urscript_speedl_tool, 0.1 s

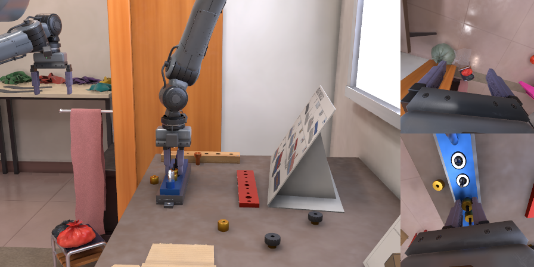R -74 405 1165, 0 100 -1, 100 0 -6, 25. L -481 217 1406, 0 100 0, -100 0 -5, 94. Base. Camera 466, 0 25 97, 100 0 0

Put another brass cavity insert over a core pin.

speedl(in_tool([0.000, 0.000, 0.000, 0.00, 0.00, 0.00]), a=5) # right
rq_move(255) # right
speedl(in_tool([0.000, 0.000, 0.000, 0.00, 0.00, 0.00]), a=5) # left
rq_move(0) # left
set_base([0.000, 0.000, 0.00])
